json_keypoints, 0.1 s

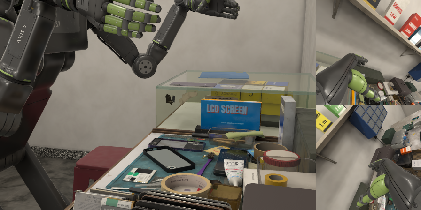R 477 -318 392, 88 44 -18, 40 -89 -22, 96, tips 15 -12 123, 21 106 124, 4 106 125, -13 107 122, -28 104 102. L 519 241 417, 22 -92 -32, -97 -21 -8, 96, tips 15 12 123, 21 -106 124, 4 -106 125, -13 -107 122, -28 -104 102. Base. Camera 690 -953 349, -29 93 -21, 95 30 -1
{"right": {"points": [370.9, -370.7, 412.9, 453.8, -266.8, 404.6, 499.7, -370.1, 378.8], "thumb": [14.9, -12.0, 123.1], "index": [21.1, 105.6, 124.2], "middle": [3.9, 106.3, 125.3], "ring": [-12.5, 106.7, 121.6], "little": [-28.2, 104.4, 102.2]}, "left": {"points": [492.4, 351.2, 456.3, 462.8, 228.7, 412.9, 575.9, 253.1, 422.0], "thumb": [15.0, 12.0, 123.1], "index": [21.1, -105.6, 124.2], "middle": [4.0, -106.2, 125.3], "ring": [-12.6, -106.9, 121.5], "little": [-28.1, -104.4, 102.2]}, "base": [0.0, 0.0, 0.000]}

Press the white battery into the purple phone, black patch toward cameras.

{"right": {"points": [381.9, -357.2, 420.3, 456.8, -247.8, 406.8, 511.0, -348.8, 388.4]}, "left": {"points": [492.4, 351.2, 456.4, 462.8, 228.7, 413.0, 575.9, 253.1, 422.2]}, "base": [0.0, 0.1, 0.000]}
